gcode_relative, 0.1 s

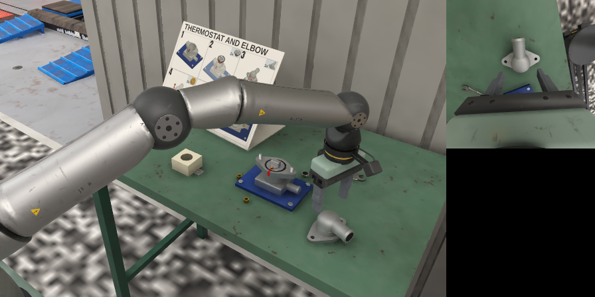R 647 -355 94, 0 0 -100, -94 35 0, 70. Base. Camera -43 -569 704, 66 49 -57, 59 -81 0

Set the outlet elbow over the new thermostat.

G91 G1 X-0.7 Y-1.5 Z-3.2
